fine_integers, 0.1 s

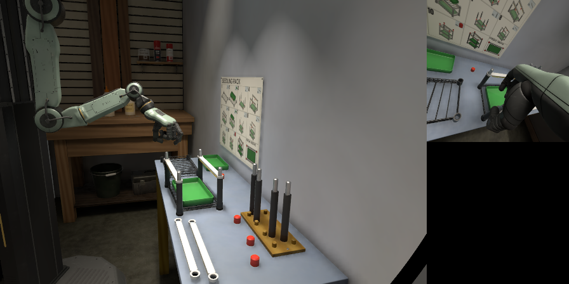R 490 132 189, 6 5 -100, 98 -21 5, 31, tips 22 23 131, 21 93 137, 8 52 90, -13 48 80. Base. Camera 803 -1016 476, -9 97 -23, 99 10 2
49001,13156,18858,24379,19760,1200,3075,2202,2254,13064,2072,9255,13727,772,5223,8962,-1337,4835,7967,0,0,0

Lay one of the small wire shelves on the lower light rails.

48850,16977,17067,25807,17918,1408,2343,2214,2848,12815,2167,8708,13336,773,5223,8907,-1339,4834,7978,17,1,-1
